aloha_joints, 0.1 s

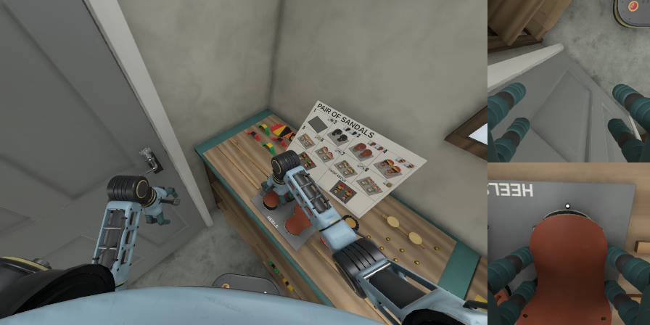R joints 23 5 -35 81 17 -98 -14, 460 -84 913, 0 0 -100, 67 74 0, 58, tips 18 -37 131, 19 38 131, -19 41 131, -19 -40 131. L joints -19 10 12 128 15 -100 -4, 342 314 962, 18 0 -98, -98 0 -18, 76, tips 18 47 131, 19 -46 131, -19 -46 131, -19 47 131. Torso joints 875. Base. Head 6 53. Camera 126 9 1566, 60 7 -80, 11 -99 0
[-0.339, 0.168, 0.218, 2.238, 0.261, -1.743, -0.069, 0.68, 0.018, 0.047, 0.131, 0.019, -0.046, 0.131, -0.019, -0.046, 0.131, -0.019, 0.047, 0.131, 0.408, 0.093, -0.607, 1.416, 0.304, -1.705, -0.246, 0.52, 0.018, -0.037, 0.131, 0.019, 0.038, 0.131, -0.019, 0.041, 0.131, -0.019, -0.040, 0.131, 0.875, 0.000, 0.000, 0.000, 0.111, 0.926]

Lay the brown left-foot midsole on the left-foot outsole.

[-0.339, 0.168, 0.218, 2.238, 0.261, -1.743, -0.069, 0.68, 0.018, 0.046, 0.131, 0.019, -0.046, 0.131, -0.019, -0.046, 0.131, -0.019, 0.046, 0.131, 0.402, 0.096, -0.607, 1.416, 0.303, -1.696, -0.248, 0.39, 0.019, -0.023, 0.129, 0.019, 0.018, 0.127, -0.019, 0.020, 0.129, -0.019, -0.021, 0.129, 0.875, 0.000, 0.000, 0.001, 0.112, 0.926]
